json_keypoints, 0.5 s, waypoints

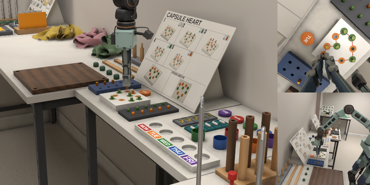R 595 -14 64, 0 0 -100, -64 -77 0, 7. Base. Camera -197 -1340 535, 51 80 -32, 84 -54 0
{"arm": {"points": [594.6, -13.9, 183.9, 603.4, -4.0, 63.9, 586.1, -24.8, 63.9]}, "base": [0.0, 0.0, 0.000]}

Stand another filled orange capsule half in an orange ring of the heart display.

{"arm": {"points": [594.5, -14.1, 166.4, 601.3, -6.9, 46.4, 588.5, -22.4, 46.4]}, "base": [-0.1, 0.0, 0.000]}
